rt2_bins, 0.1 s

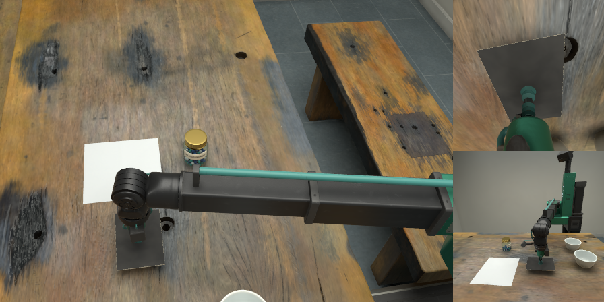R 247 918 26, 0 -1 -100, 6 -100 1, 0. Camera -321 886 977, 64 -17 -75, -18 -98 7

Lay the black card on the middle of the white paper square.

0 142 130 129 128 128 128 255
